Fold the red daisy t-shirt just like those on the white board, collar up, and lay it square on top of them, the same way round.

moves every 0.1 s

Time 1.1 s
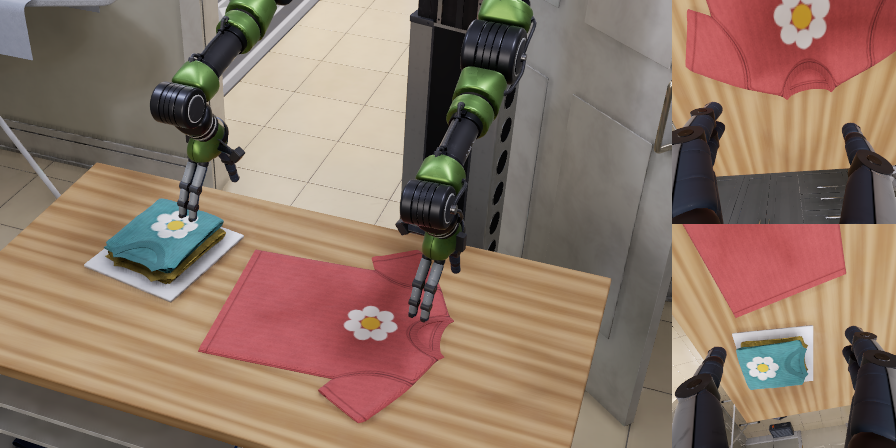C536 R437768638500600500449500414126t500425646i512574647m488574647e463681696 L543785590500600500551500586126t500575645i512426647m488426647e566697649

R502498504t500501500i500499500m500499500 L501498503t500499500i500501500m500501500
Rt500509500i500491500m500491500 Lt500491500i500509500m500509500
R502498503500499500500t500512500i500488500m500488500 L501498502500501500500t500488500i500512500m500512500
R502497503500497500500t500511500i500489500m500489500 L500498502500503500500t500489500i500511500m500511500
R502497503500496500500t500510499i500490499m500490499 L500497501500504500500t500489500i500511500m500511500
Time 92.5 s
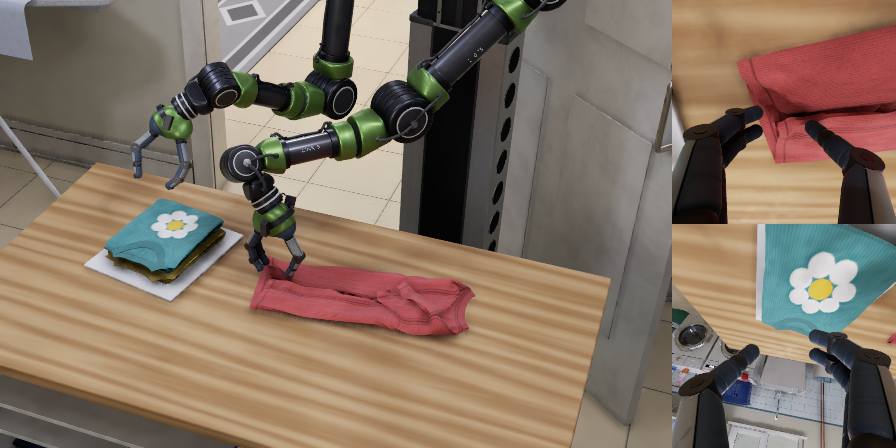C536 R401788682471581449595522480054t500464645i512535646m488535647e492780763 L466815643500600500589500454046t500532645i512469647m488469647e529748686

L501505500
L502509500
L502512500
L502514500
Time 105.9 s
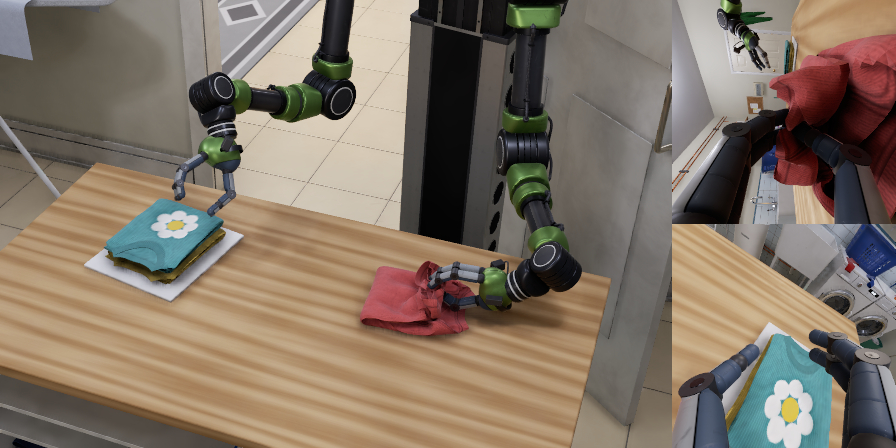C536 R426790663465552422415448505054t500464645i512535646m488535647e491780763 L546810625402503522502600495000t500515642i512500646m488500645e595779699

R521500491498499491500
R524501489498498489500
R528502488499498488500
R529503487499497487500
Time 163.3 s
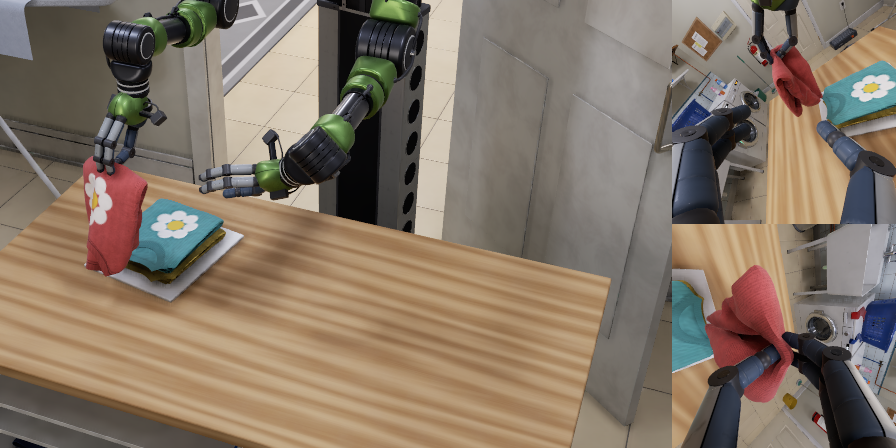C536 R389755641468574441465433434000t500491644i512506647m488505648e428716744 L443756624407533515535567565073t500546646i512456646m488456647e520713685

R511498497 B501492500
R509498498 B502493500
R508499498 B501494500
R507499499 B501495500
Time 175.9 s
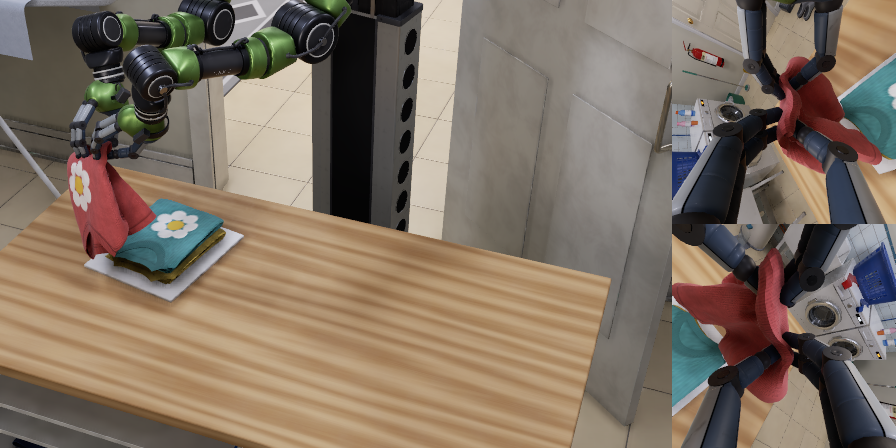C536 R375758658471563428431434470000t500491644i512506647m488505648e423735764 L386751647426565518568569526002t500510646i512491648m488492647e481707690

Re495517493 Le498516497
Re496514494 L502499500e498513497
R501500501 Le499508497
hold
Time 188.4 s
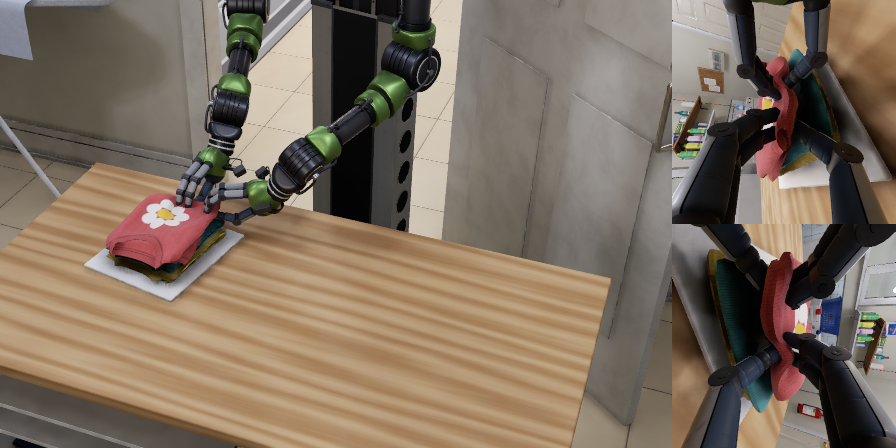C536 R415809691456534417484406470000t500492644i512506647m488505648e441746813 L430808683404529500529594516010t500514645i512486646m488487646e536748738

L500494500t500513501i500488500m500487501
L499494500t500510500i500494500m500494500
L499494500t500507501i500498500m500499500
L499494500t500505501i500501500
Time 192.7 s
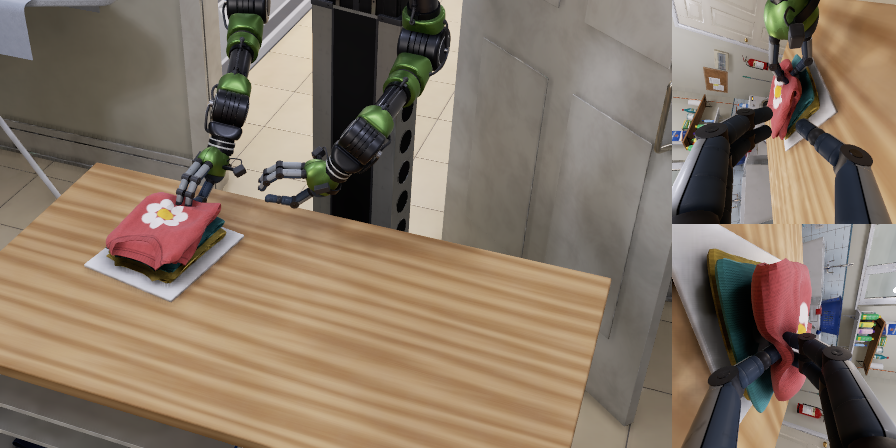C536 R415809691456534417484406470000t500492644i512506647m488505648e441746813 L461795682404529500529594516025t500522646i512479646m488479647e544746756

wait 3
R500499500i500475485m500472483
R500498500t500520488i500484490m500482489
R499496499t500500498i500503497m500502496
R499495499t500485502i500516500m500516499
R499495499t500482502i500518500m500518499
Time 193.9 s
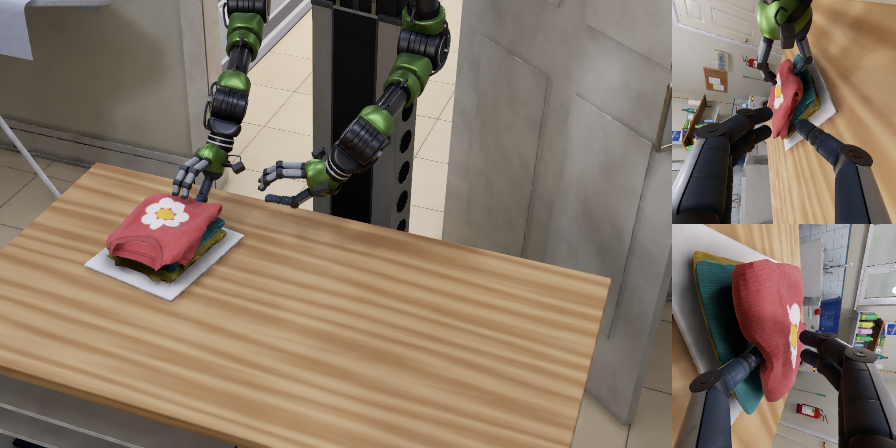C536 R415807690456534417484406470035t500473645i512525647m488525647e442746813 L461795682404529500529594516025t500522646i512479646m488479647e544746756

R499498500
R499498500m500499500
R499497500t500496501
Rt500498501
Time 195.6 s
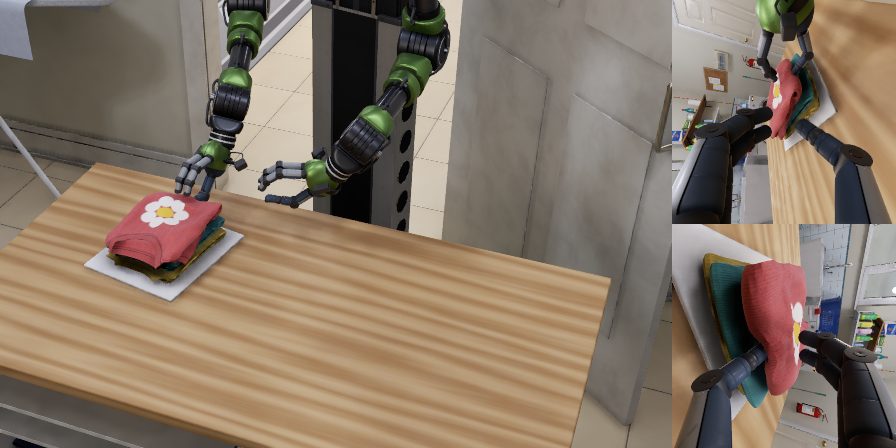C536 R416806693456534417484406470031t500476645i512524647m488524647e441745816 L461795682404529500529594516025t500522646i512479646m488479647e544746756

R509500517
R510500518
R510500519
R510500519
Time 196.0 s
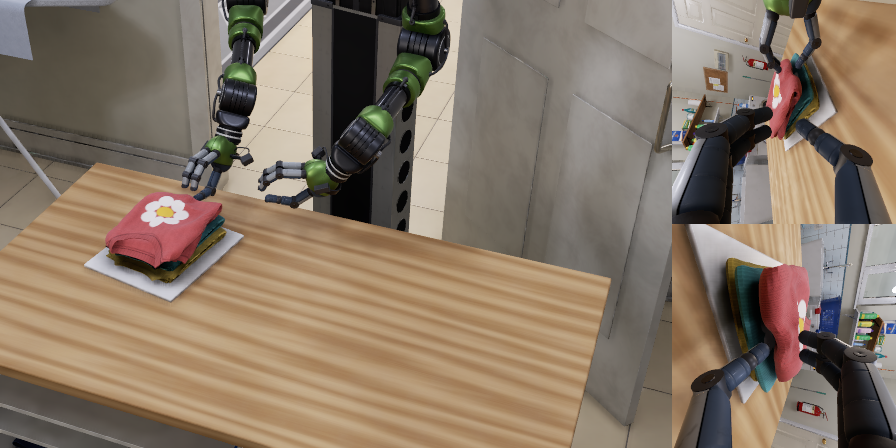C536 R419806699456534417484406470032t500475645i512524647m488524647e440744821 L461795682404529500529594516025t500522646i512479646m488479647e544746756

R510498518
R510497517
R509494517
R509491517
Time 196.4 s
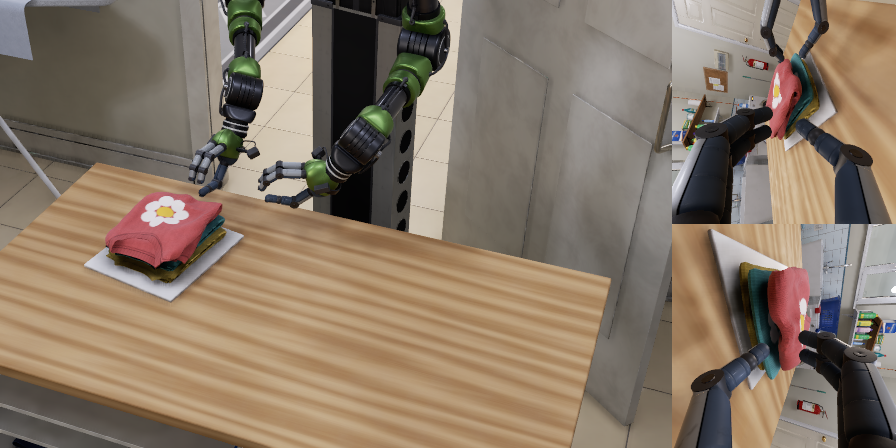C536 R422805704456534417484406470032t500475645i512524647m488524647e438742826 L461795682404529500529594516025t500522646i512479646m488479647e544746756

R509488516
R508487515
R508486514
R506487512
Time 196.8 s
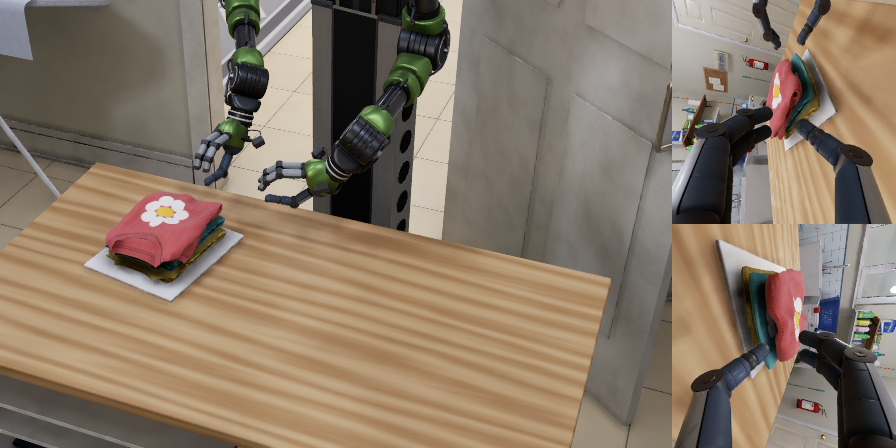C536 R425801709456534417484406470032t500475645i512524647m488524647e435740831 L461795682404529500529594516025t500522646i512479646m488479647e544746756

R505488509500500500500
R504491507
R503493505
R502496503
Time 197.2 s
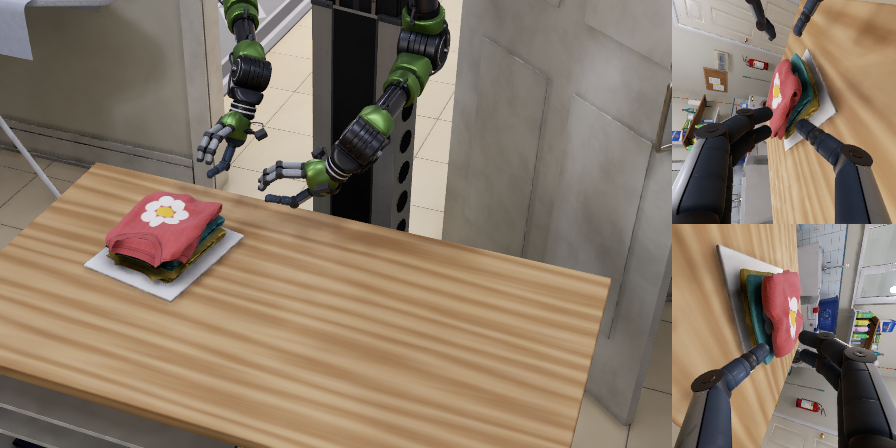C536 R426798712456534417484406470032t500475645i512524647m488524647e433738834 L461795682404529500529594516025t500522646i512479646m488479647e544746756

hold
R501499501
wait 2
Rt500492500i500507500m500507500
R500499500t500484500i500516500m500516500
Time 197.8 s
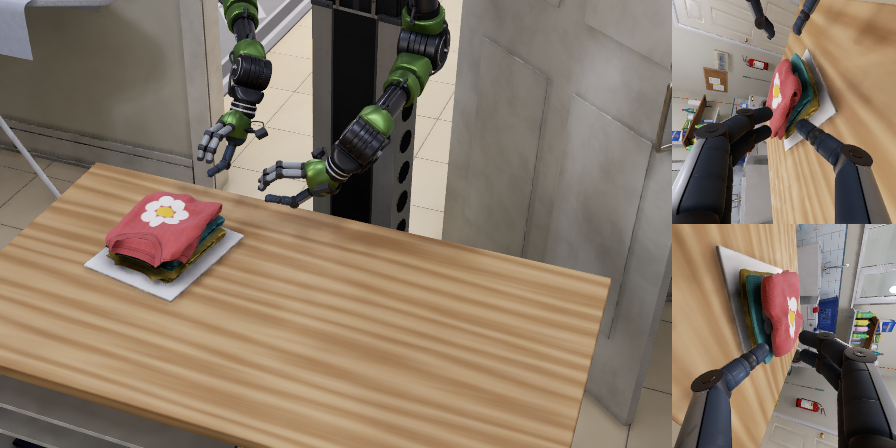C536 R426798712456534417484406470034t500474645i512525647m488525647e433738834 L461795682404529500529594516025t500522646i512479646m488479647e544746756

R500498500500501499500t500477500i500523500m500523500
R500497500500502498500t500474500i500527500m500527500
R500495500501502498500t500479500i500521500m500521500
R500494499501503497500m500513499
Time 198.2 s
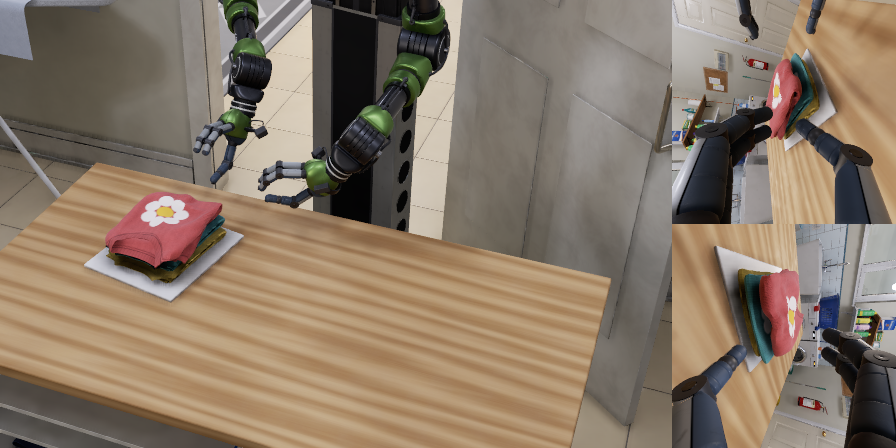C536 R426797712456535418482406470090t500446646i512553647m488553647e433738834 L461795682404529500529594516025t500522646i512479646m488479647e544746756

R500493499501503496500
R500492498501504495500
R499491497501505494500
R499490496501507494500
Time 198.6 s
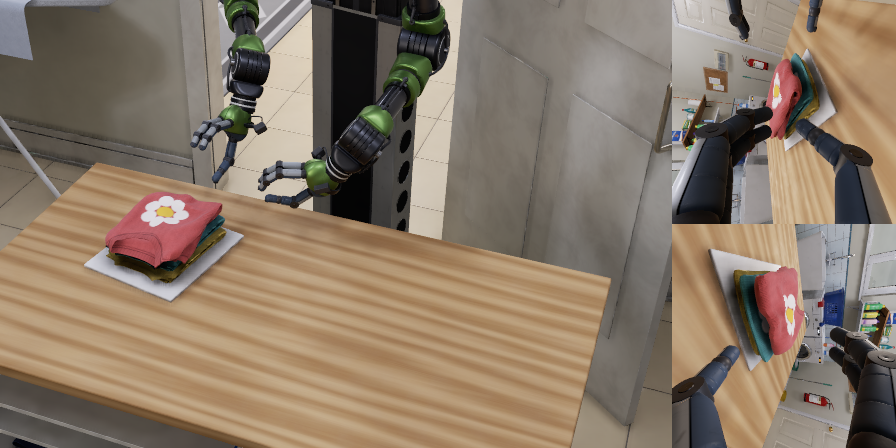C536 R426795711454538420476408469100t500441646i512558647m488558647e434739833 L461795682404529500529594516025t500522646i512479646m488479647e544746756

R498488495502508492500
R498488495502509491500
R497487493503510489500
R496487492503512487500
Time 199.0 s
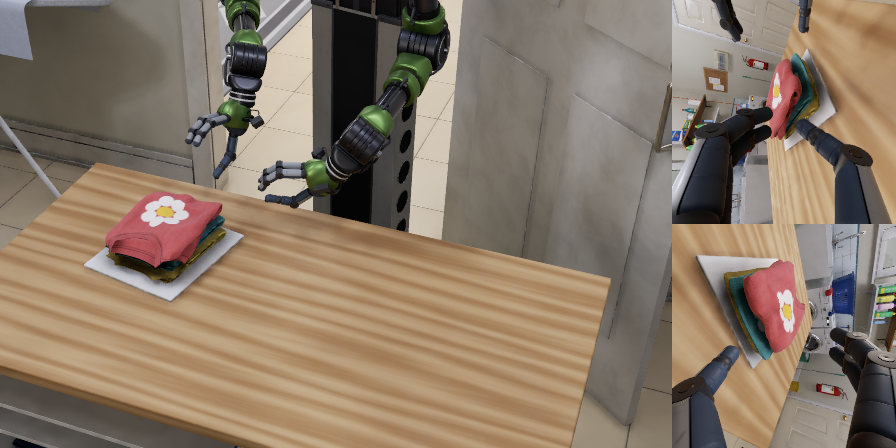C536 R425791710450545426464412470100t500441646i512558647m488558646e436740830 L461795682404529500529594516025t500522646i512479646m488479647e544746756

R495487490503513485500
R495488489504514485500
R494489488504515484500
R494490487504515484500
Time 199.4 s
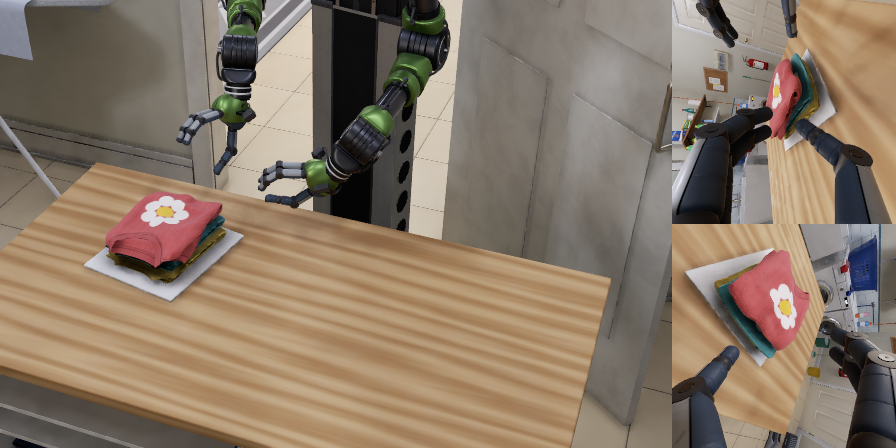C536 R423787706448557436445421474100t500441646i512558647m488558646e439743823 L461795682404529500529594516025t500522646i512479646m488479647e544746756

R493492487504516483500
R493493487504516483500
R493494486504516483500
R492496486504516482500
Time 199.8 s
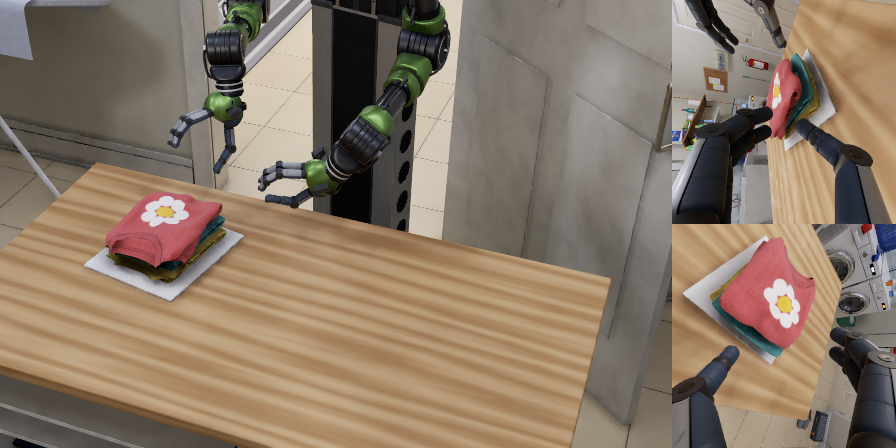C536 R421785702450570449427434482100t500441646i512558647m488558646e442746812 L461795682404529500529594516025t500522646i512479646m488479647e544746756

R492498486504516482500
R492500486504516482500
R492501486504516483500
R492503487504516483500
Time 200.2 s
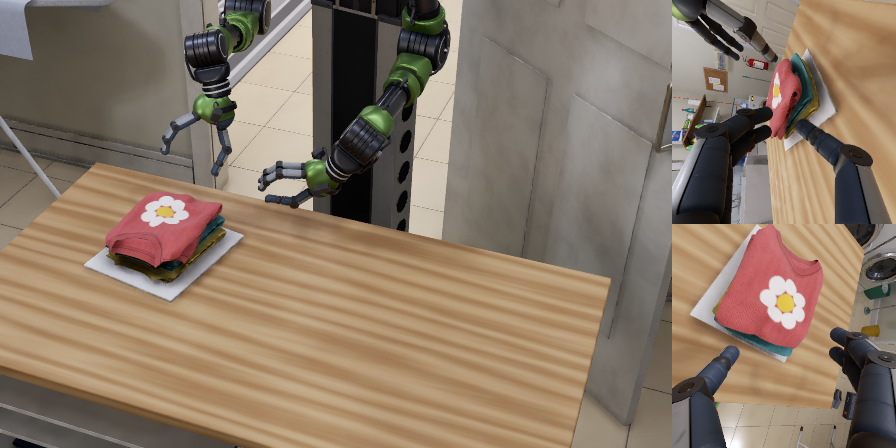C536 R418785697457582461413452494100t500441646i512558647m488558646e442748801 L461795682404529500529594516025t500522646i512479646m488479647e544746756

R492505488504516483500
R493506489504516483500
R494508489504515483500
R494510490504515484500
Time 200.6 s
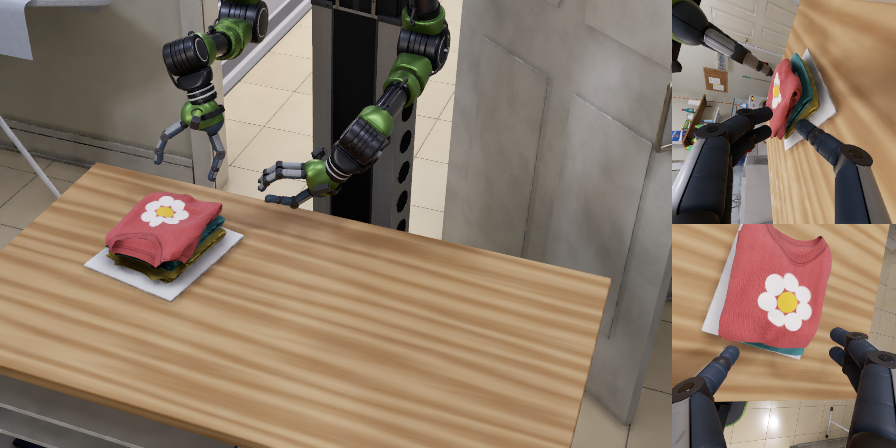C536 R416788693468591473405470509100t500441646i512558647m488558646e440748791 L461795682404529500529594516025t500522646i512479646m488479647e544746756

R495511492504514485500
R495512494503514486500
R496513495503513486500
R497514496502512487500
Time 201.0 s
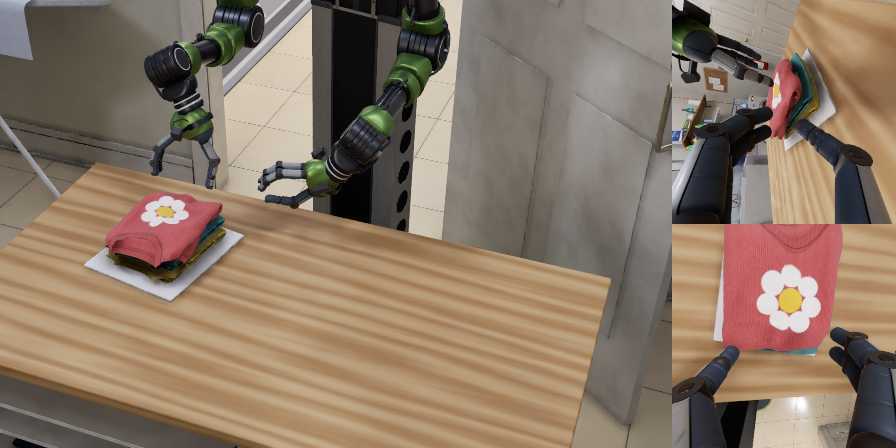C536 R415792690481596481404485524100t500441646i512558647m488558646e437748785 L461795682404529500529594516025t500522646i512479646m488479647e544746756

R498514497502511488500
R498514498502510490500
R499515499502508491500
R499515500502506493500
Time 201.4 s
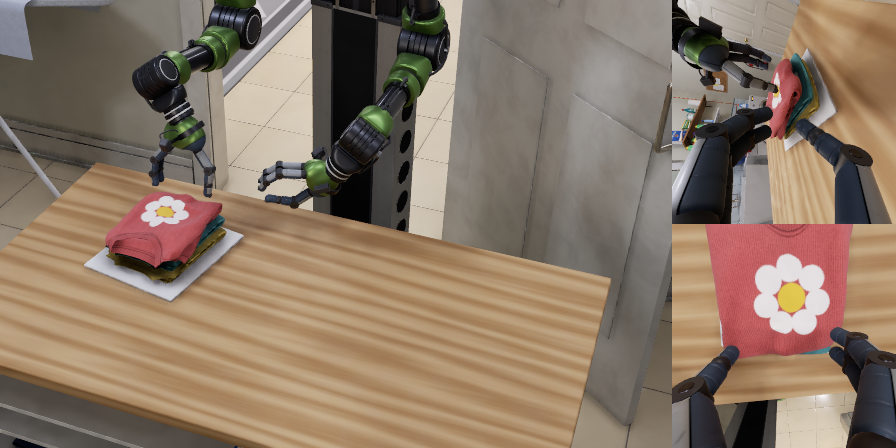C536 R414797689491599486406497535100t500441646i512558647m488558646e436747783 L461795682404529500529594516025t500522646i512479646m488479647e544746756

R499515500
R500515501500502498500
R501514501
R501513501
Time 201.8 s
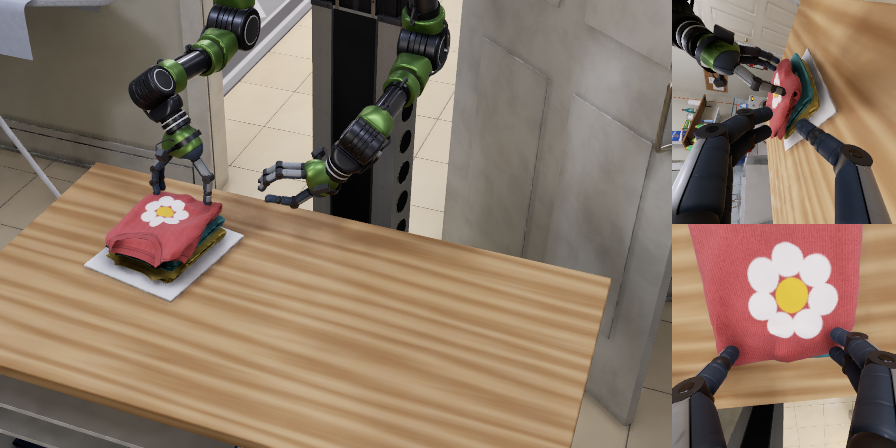C536 R414802689495599487407500538100t500441646i512558647m488558646e435747782 L461795682404529500529594516025t500522646i512479646m488479647e544746756

R500512501
R500511501
R500510501
R500509501
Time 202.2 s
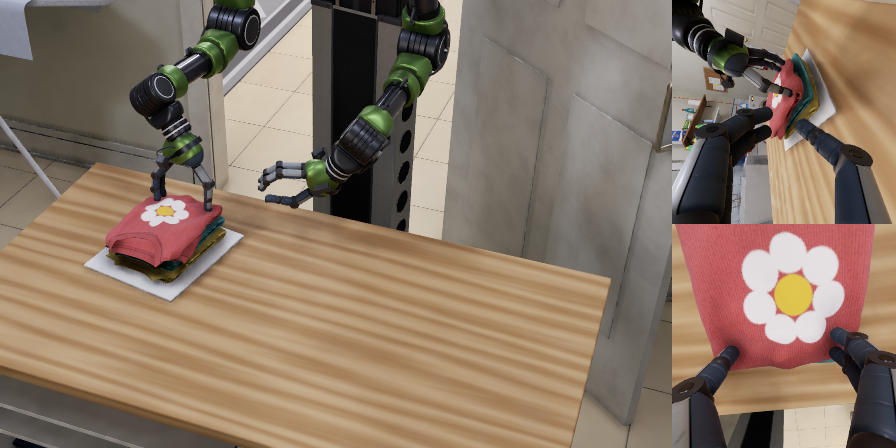C536 R414806689495599487408500538101t500440646i512558647m488558646e435747782 L461795682404529500529594516025t500522646i512479646m488479647e544746756

R501508501
R501506501
R501505501
R500504501t500501500
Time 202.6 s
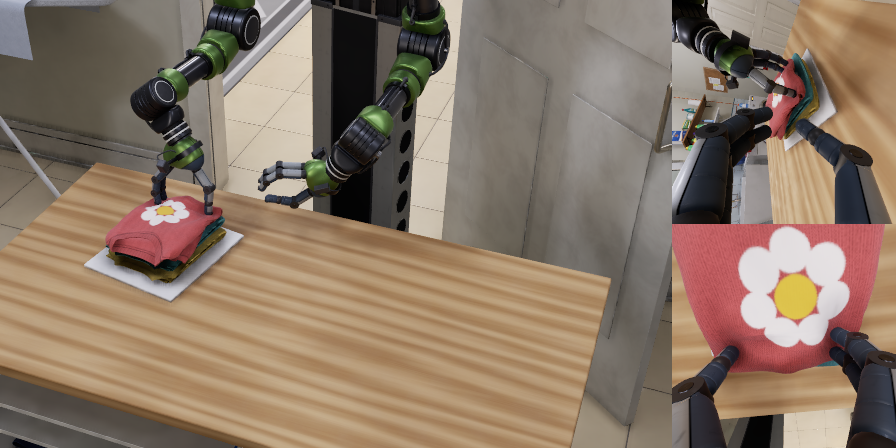C536 R414809689495599487407500538101t500440646i512558647m488559646e435747782 L461795682404529500529594516025t500522646i512479646m488479647e544746756

R500504501
hold
Rm500499501
Ri500500499
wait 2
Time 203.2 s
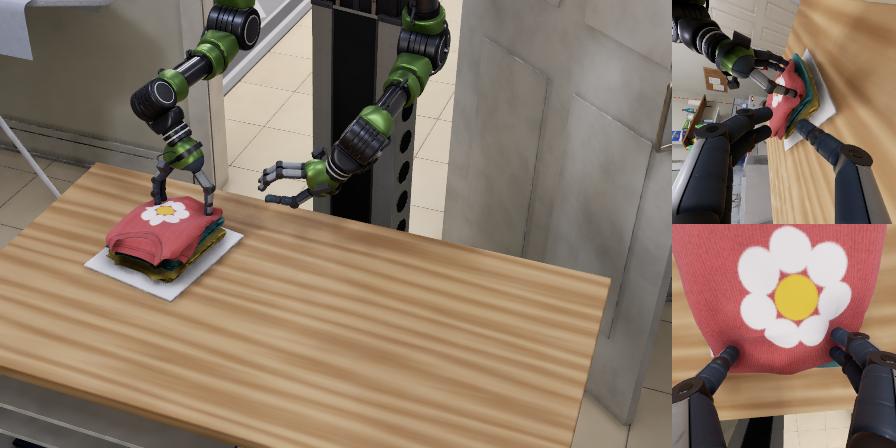C536 R414809689495599487407500538101t500440645i512558646m488559647e435747782 L461795682404529500529594516025t500522646i512479646m488479647e544746756

R500501501m500499500
R500499501
R500494501i500499501
R500490501m500499500
R500486501
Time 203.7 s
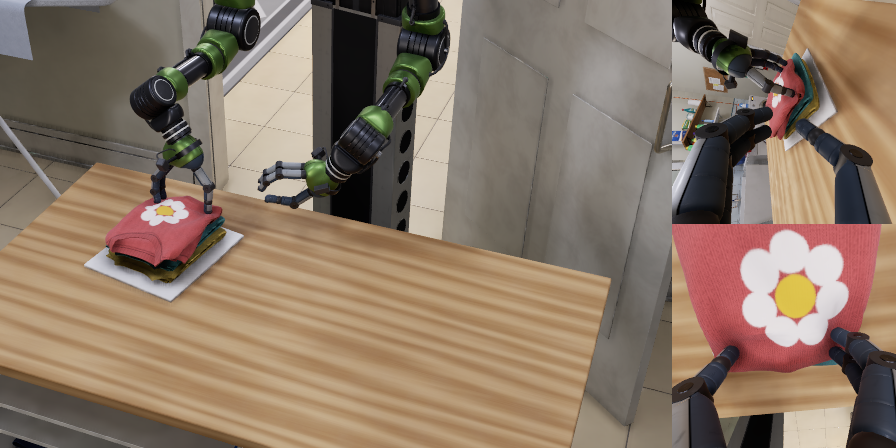C536 R414807689495599487407500538100t500441645i512558647m488558647e435747782 L461795682404529500529594516025t500522646i512479646m488479647e544746756

R501484502t500501500
R501483501
R501483501t500499500m500501500
R500483500t500499500i500501500
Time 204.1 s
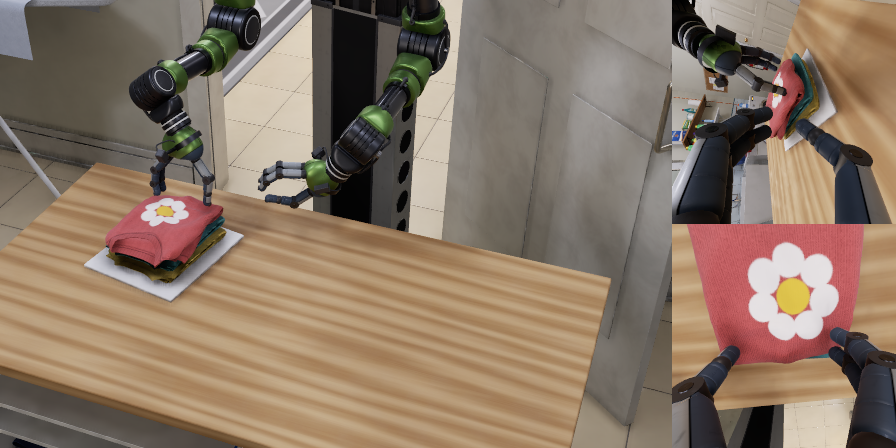C536 R414802689495599487408500538100t500441646i512558647m488558647e435747782 L461795682404529500529594516025t500522646i512479646m488479647e544746756

R500484501
R500487501
R501491501
hold
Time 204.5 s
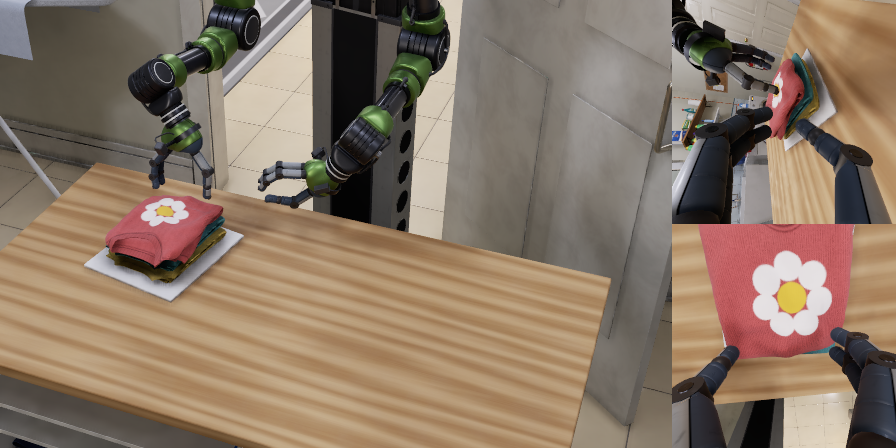C536 R414798689495599487407500538101t500441646i512558647m488558647e435747782 L461795682404529500529594516025t500522646i512479646m488479647e544746756

hold
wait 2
R499499500
R499499498
R497498496
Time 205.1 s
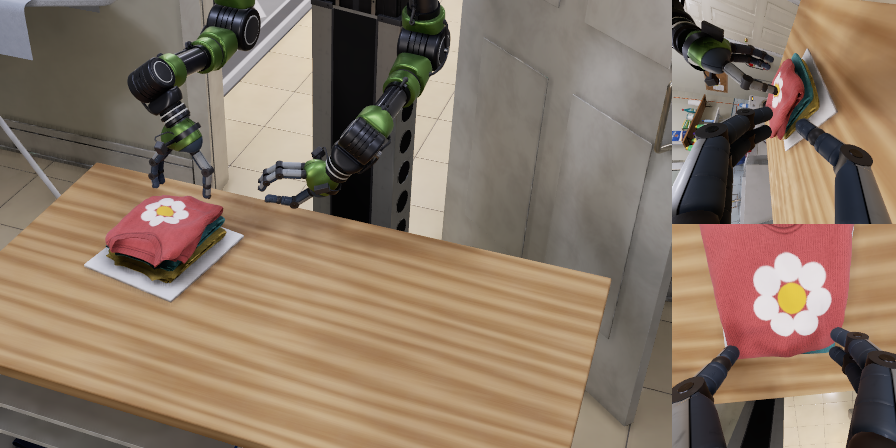C536 R414797689495599487407500538101t500441646i512558647m488558647e435747782 L461795682404529500529594516025t500522646i512479646m488479647e544746756

R496497494
R495496490
R493496487
R492496484
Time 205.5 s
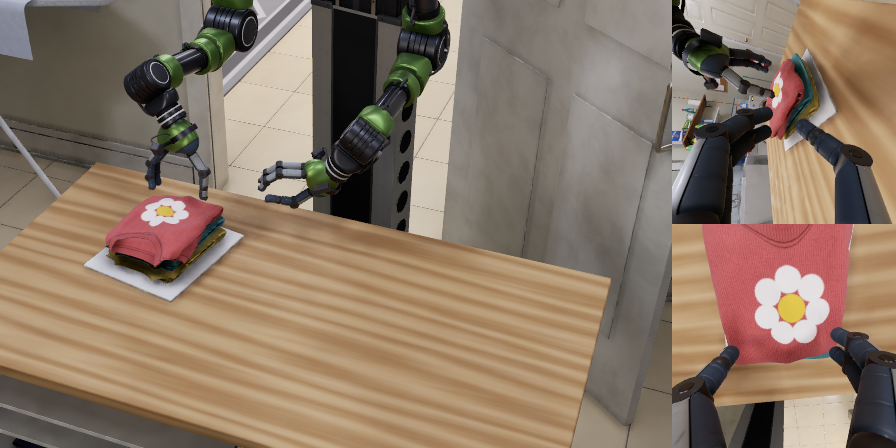C536 R412796686495599487407500538101t500441646i512558647m488558647e434747778 L461795682404529500529594516025t500522646i512479646m488479647e544746756

R490496481500501500500
R489496478
R488496477
R488497477500501500500
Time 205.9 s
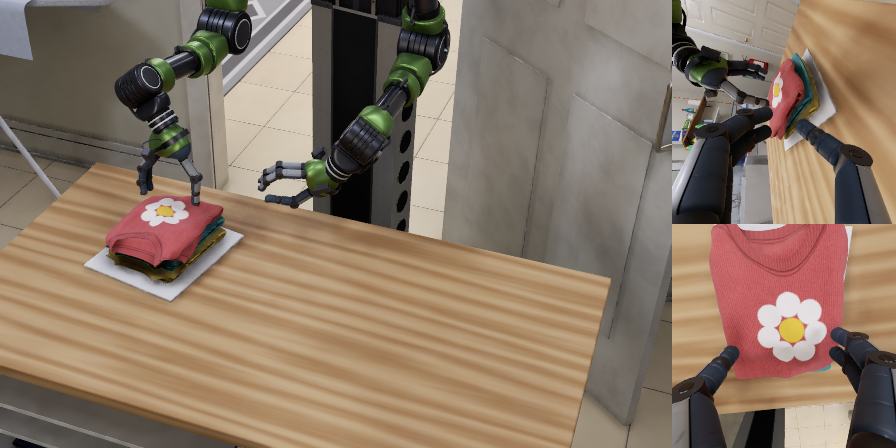C536 R409796679495599487408500539101t500441646i512558647m488558647e431745771 L461795682404529500529594516025t500522646i512479646m488479647e544746756

R488497476
R488499476
R488500476500501500500
R488502476
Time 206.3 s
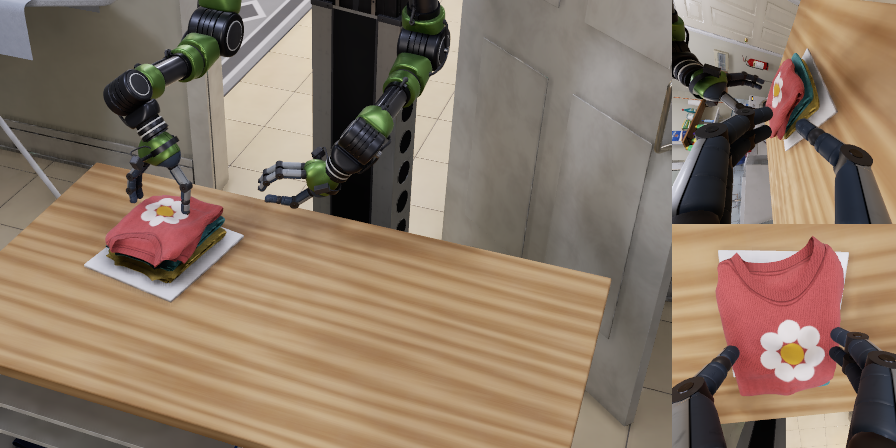C536 R405795670495599488408500540101t500441646i512558647m488558647e427742763 L461795682404529500529594516025t500522646i512479646m488479647e544746756

R488504477
R489507478499501501500
R490511480
R493516486
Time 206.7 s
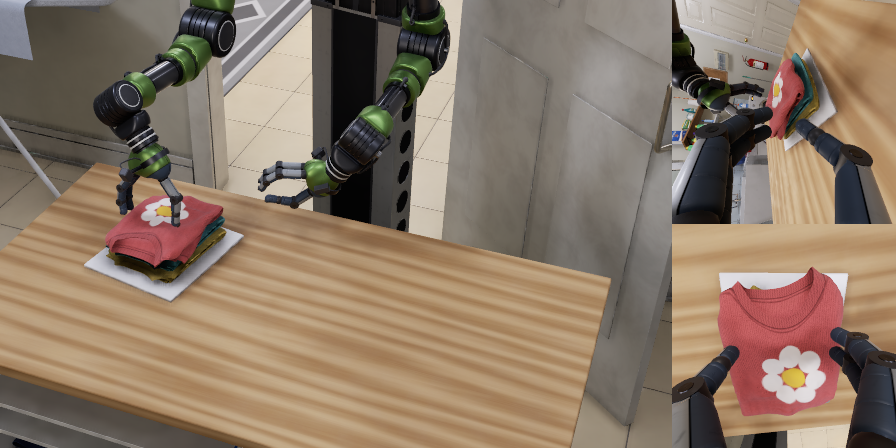C536 R401798662494599487409500541101t500441646i512558647m488558647e423738755 L461795682404529500529594516025t500522646i512479646m488479647e544746756

R496520492500501500500
R499520497
R500519500
R500515501
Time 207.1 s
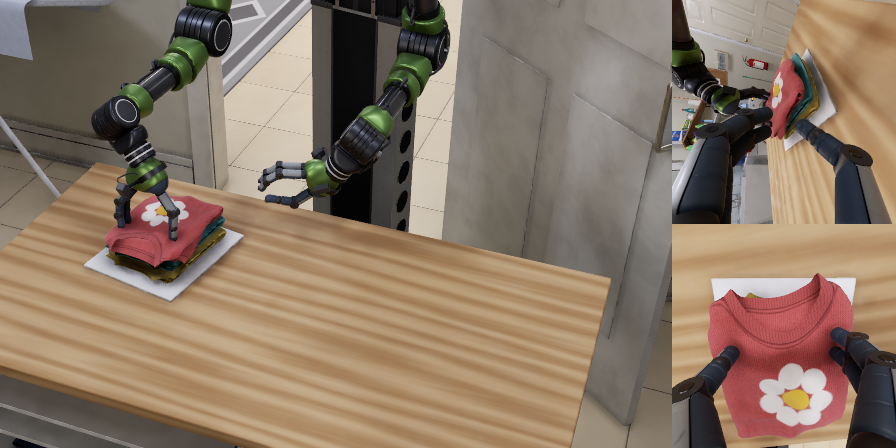C536 R400804660494599488409500541101t500441646i512558647m488558647e422737752 L461795682404529500529594516025t500522646i512479646m488479647e544746756

R500512501
R500509501
R501506501
hold
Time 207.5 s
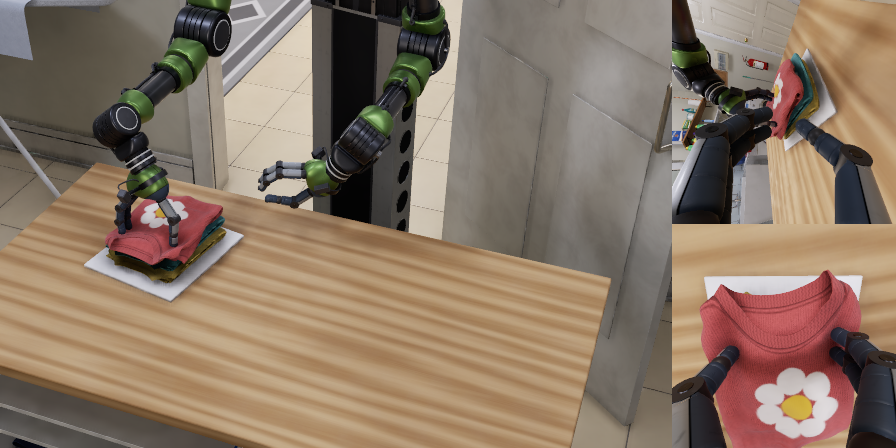C536 R400808660494599487409500541101t500441645i512559647m488559647e422736752 L461795682404529500529594516025t500522646i512479646m488479647e544746756

Rm500499500
R500501501i500499500
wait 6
Rt500501500
hold
hold
R501499501
R501496501
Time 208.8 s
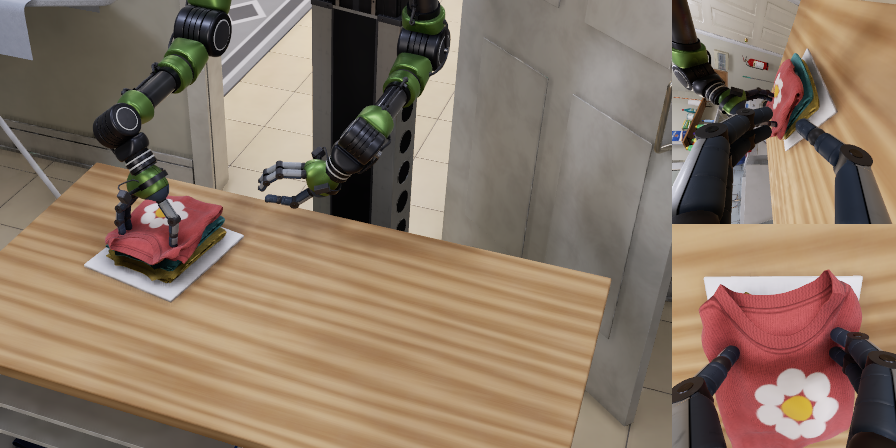C536 R400808660494599487409500541100t500441645i512558647m488558646e422736752 L461795682404529500529594516025t500522646i512479646m488479647e544746756

R501492501
R501488501
R500485501
R500483501
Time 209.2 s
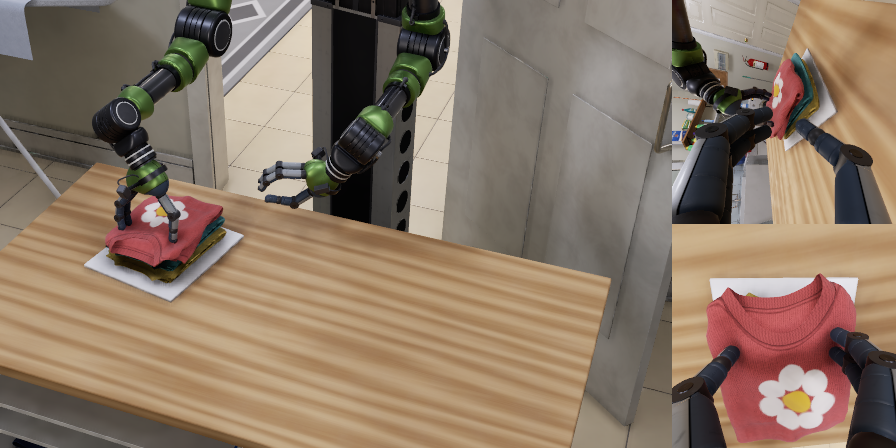C536 R400804660494599487409500541100t500441645i512558647m488558647e422737752 L461795682404529500529594516025t500522646i512479646m488479647e544746756

R500482502
R500484501
R500489501t500499500
R501494501
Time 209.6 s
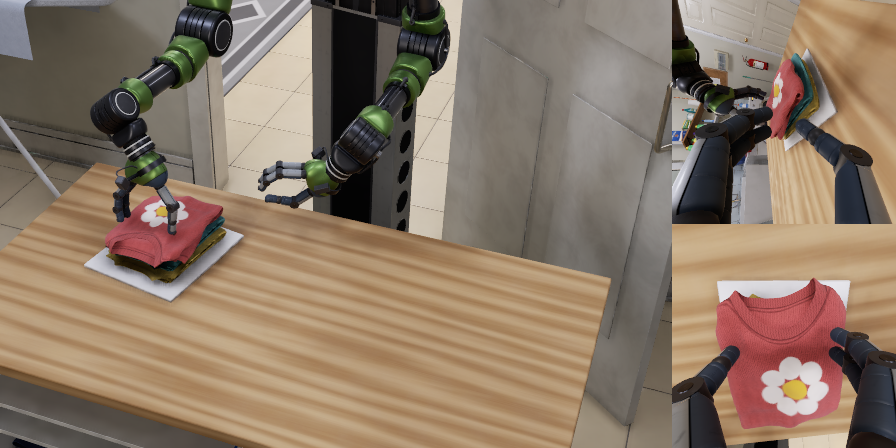C536 R400800660494599487409500541100t500441645i512558647m488558647e422737753 L461795682404529500529594516025t500522646i512479646m488479647e544746756

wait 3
R500499501
Rt500507500i500493500m500493500
R500498501t500512500i500488500m500488500
R501497502t500512500i500488500m500488500
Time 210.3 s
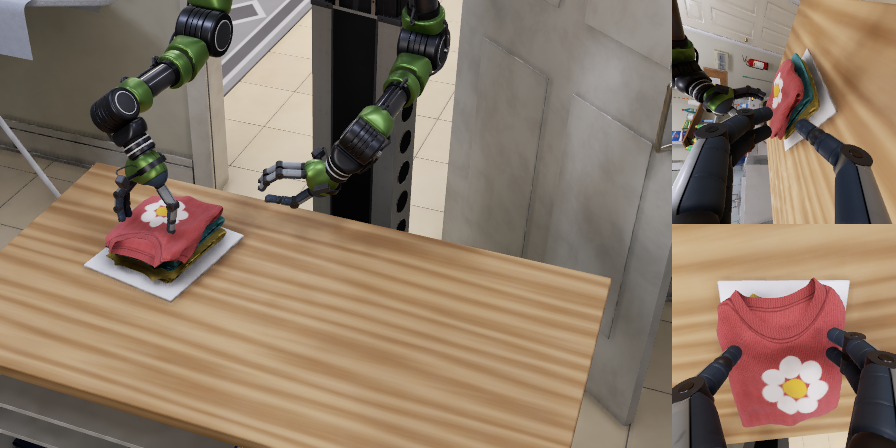C536 R400799660494599488409500541089t500446646i512552647m488552647e422737753 L461795682404529500529594516025t500522646i512479646m488479647e544746756

R502496504t500512500i500488500m500488500
R503496506t500512500i500488500m500488500
R504495508t500503500i500498500m500498500
R506495510t500513498i500490499m500490499
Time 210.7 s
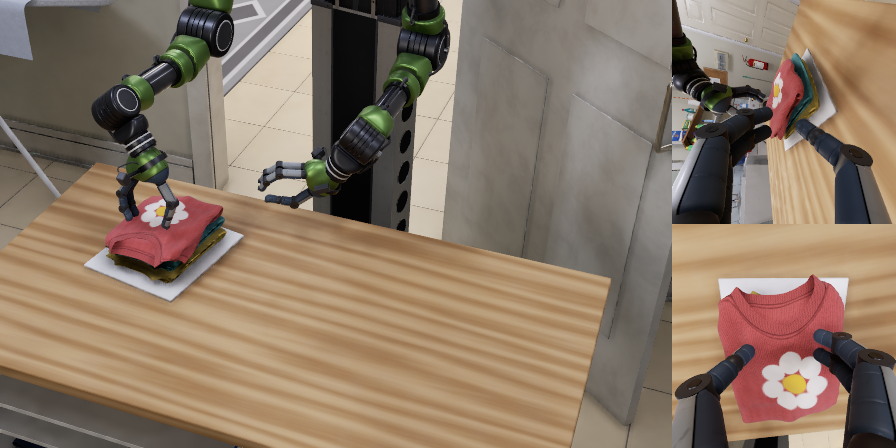C536 R401798662494599487409500541064t500459646i512540647m488540647e423738755 L461795682404529500529594516025t500522646i512479646m488479647e544746756

R506494512t500504500i500496500m500496500
R507495513t500513498i500489499m500489499
R507496514t500498501i500500501m500500501
R508498514i500501500m500501500
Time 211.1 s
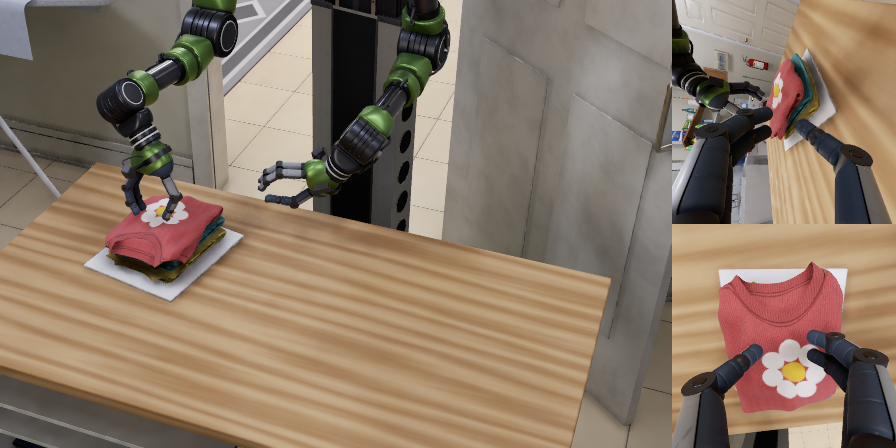C536 R402797665494599487409500541047t500468644i512532646m488532646e425740759 L461795682404529500529594516025t500522646i512479646m488479647e544746756

R508499515t500495501
R508500515
R508502515m500501500
R507504514
